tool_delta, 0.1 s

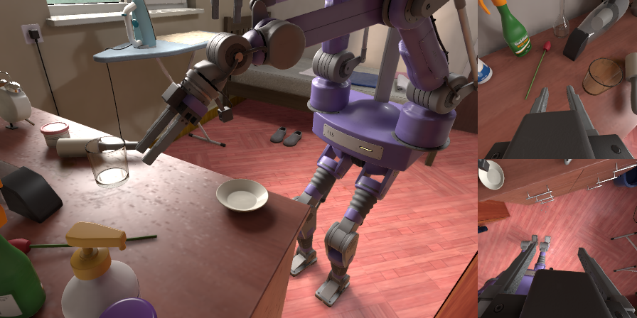R -31 74 841, 0 100 0, -64 0 76, 80. L -162 279 481, -62 71 -33, -51 -5 86, 34. Camera 399, 2 51 86, 100 -4 0

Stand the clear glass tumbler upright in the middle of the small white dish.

R500500500 L501507502500501500500
